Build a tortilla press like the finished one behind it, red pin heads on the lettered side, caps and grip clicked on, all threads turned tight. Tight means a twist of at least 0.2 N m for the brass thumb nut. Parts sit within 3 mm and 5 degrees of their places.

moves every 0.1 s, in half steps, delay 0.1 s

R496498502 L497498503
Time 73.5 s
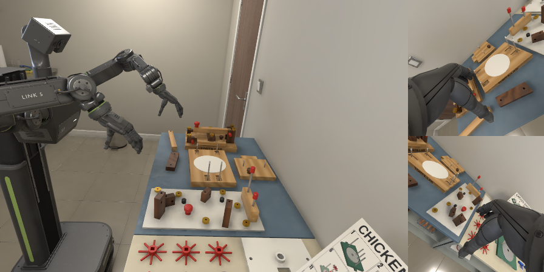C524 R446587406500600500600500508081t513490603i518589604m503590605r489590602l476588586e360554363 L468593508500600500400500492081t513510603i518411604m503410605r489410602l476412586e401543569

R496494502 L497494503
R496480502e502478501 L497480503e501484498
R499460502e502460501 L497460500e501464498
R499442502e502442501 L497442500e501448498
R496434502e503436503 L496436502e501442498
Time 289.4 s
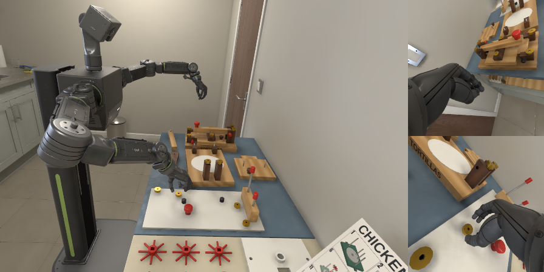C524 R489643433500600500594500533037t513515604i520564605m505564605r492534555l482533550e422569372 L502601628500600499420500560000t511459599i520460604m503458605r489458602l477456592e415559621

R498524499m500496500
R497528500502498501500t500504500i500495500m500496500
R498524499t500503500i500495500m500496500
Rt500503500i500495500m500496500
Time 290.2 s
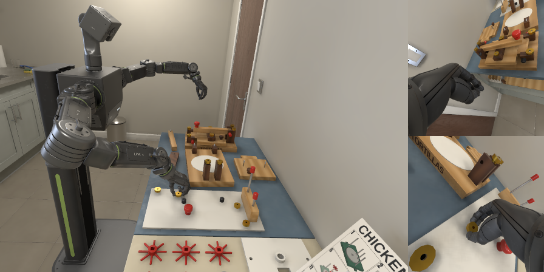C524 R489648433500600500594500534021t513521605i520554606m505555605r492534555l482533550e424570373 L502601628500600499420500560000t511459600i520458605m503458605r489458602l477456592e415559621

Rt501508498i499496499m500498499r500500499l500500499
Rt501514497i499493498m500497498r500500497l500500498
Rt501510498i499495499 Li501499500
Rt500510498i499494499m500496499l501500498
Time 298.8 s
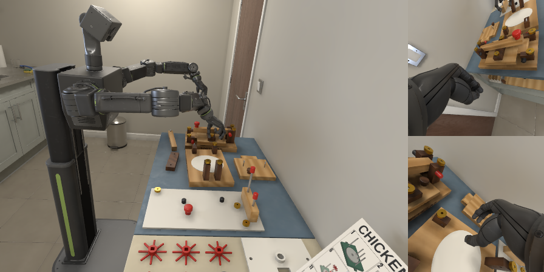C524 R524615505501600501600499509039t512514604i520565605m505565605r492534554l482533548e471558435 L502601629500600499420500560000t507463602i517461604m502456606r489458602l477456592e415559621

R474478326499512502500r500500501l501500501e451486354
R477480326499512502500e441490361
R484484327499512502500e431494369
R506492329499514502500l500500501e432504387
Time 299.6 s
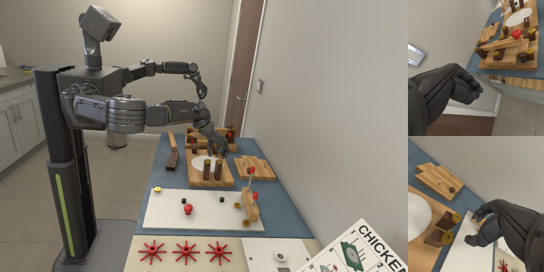C524 R525612450500600500600500495039t513514605i520565605m506565606r492534555l482533550e453556394 L502601628500600499420500560000t507463602i517461604m502456606r489458602l477456592e415559621

R583518348500512500500
R583518348498512499500e497516495
R583518348500512497500e506514505
R583526351500512497500
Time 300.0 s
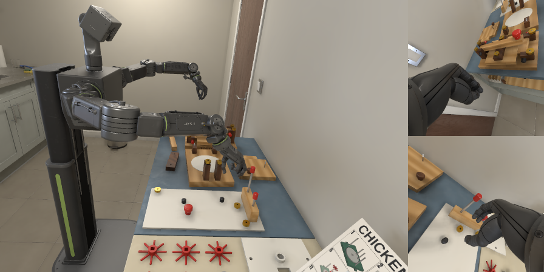C524 R538615425499600501599501488039t513514605i520565605m506565606r492534555l482533550e449559390 L502601628500600499420500560000t507463602i517461604m502456606r489458602l477456592e415559621

R578540360498512499500
R559574393
R537606432
R517618467
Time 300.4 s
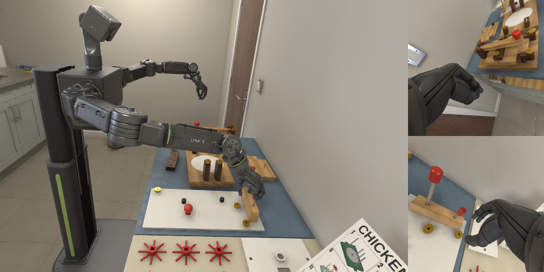C524 R550623404499600501599501483039t513514605i520565605m506565606r492534555l482533550e453564393 L502601628500600499420500560000t507463602i517461604m502456606r489458602l477456592e415559621

R504610488
R500582497500502497500
R497556503
R497530500
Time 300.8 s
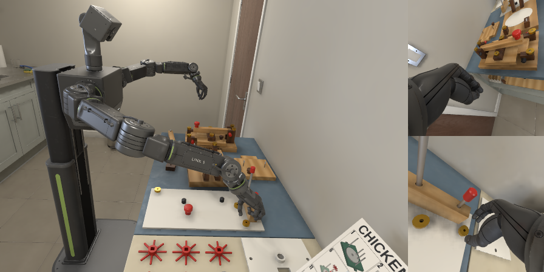C524 R551640401499600500598501482039t513514605i520565605m506565606r492534555l482533550e456574398 L502601628500600499420500560000t507463602i517461604m502456606r489458602l477456592e415559621

hold
hold
hold
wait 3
R497498503
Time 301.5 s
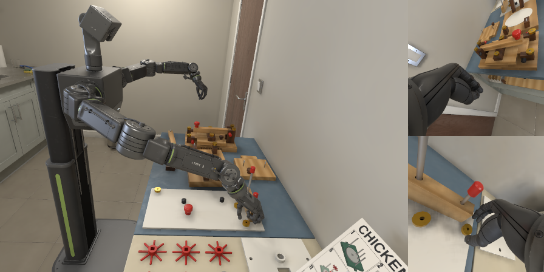C524 R551643401500600500598500482039t513514605i520565605m506565606r492534555l482533550e457576399 L502601628500600499420500560000t507463602i517461604m502456606r489458602l477456592e415559621

hold
hold
hold
hold
R497512500t500505500i500495500m500494500
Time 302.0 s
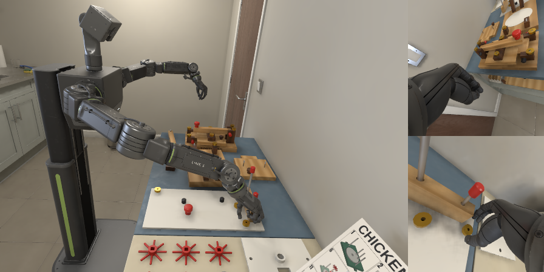C524 R552643401500600500598500482039t513514605i520565605m506565606r492534555l482533550e457576399 L502601628500600499420500560000t507463602i517461604m502456606r489458602l477456592e415559621

R497524500
R497530500t500505500i500495500m500494500
R497524500t500504500i500495500m500494500
R497514500t500504500i500495500m500494500
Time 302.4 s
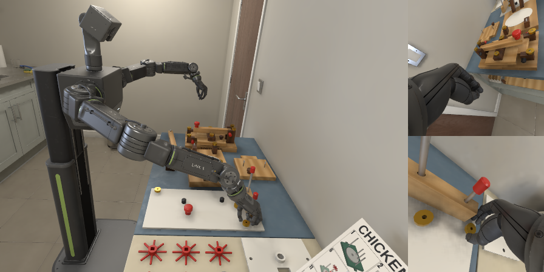C524 R552646401500600500598500482028t513519605i520560605m506559606r492534555l482533550e457577400 L502601628500600499420500560000t507463602i517461604m502456606r489458602l477456592e415559621

R497506500t500504500i500495500m500494500
Rt500502500i500495500m500494499e506496508
Rt500499500i500495500m500499499
Ri500495500
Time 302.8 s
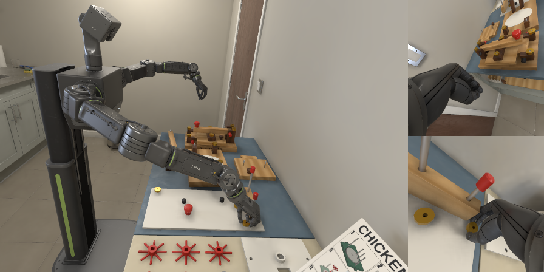C524 R552648401500600500598500482021t513520605i520554605m506554606r492534555l482533550e458578401 L502601628500600499420500560000t507463602i517461604m502456606r489458602l477456592e415559621

Rt500508499i499499500m499497499
Rt501514497i499498499m499494498r500500498l500500498
Rt501512498i499499499m500495499l501500498
Rt501511497i499496498m500494498r500500497
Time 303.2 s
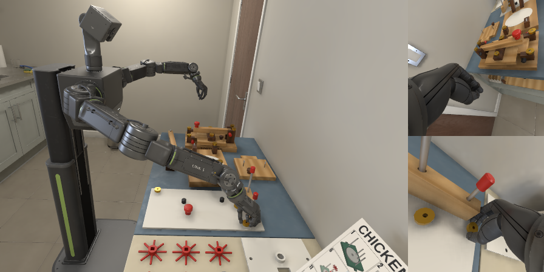C524 R552648401500600500598500482019t512521605i520553606m505553605r492534555l482533549e458578401 L502601628500600499420500560000t507463602i517461604m502456606r489458602l477456592e415559621

Rl501500498
Rr500500498
Rr500500498l500500498
R496486499r500500498l500500498
R496462499t501511498i500495499m500493498r500500498
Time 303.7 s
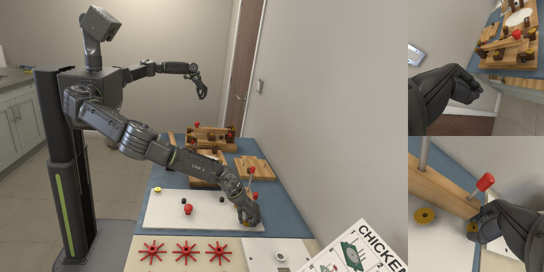C524 R552648401500600500598500482019t512522604i520553605m505553605r492534552l483533547e458578401 L502601628500600499420500560000t507463602i517461604m502456606r489458602l477456592e415559621

R498426499t501511497r500500498l500500498
R497388500t501512497m500493497r500500498
R496362502r500501498l500501498
R493348505
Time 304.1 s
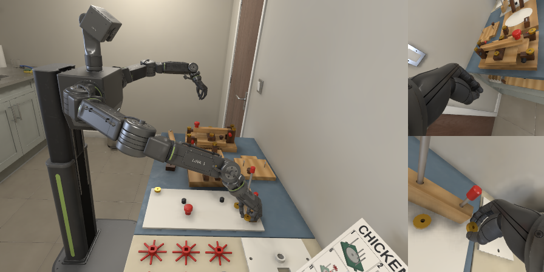C524 R552639401500600500598500482019t513522604i520553605m506553606r492534549l482533544e457573398 L502601628500600499420500560000t507463602i517461604m502456606r489458602l477456592e415559621

R485356524500498500500t500514497i499494498m499493497e488432483
R470380558500494500500t500514496m499492497r500501499l500501499
R456414595500492500500
R444452619500490500500t501514496
